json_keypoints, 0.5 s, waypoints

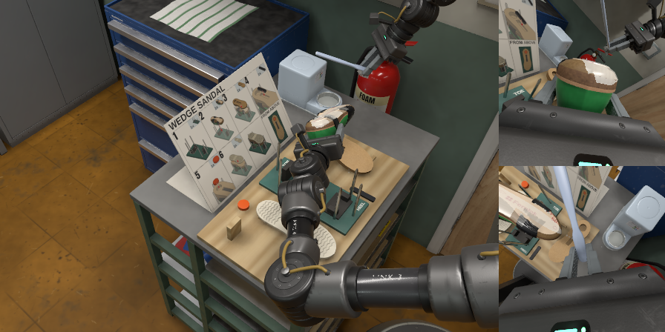R 554 -374 297, 43 26 -87, 66 -74 11, 17. L 553 -122 253, 24 -94 -23, -85 -32 42, 73. Base. Camera 251 726 1096, 36 -56 -74, -85 -53 0
{"right": {"points": [503.1, -405.2, 401.3, 542.0, -360.5, 295.3, 566.5, -387.9, 299.2]}, "left": {"points": [524.6, -8.9, 281.2, 513.6, -136.9, 272.9, 592.7, -107.0, 233.2]}, "base": [0.0, 0.0, 0.000]}

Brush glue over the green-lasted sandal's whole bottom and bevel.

{"right": {"points": [472.3, -295.2, 446.6, 514.4, -260.1, 339.4, 523.1, -278.2, 338.8]}, "left": {"points": [524.5, -8.0, 281.8, 517.1, -134.8, 272.8, 589.2, -107.9, 236.6]}}
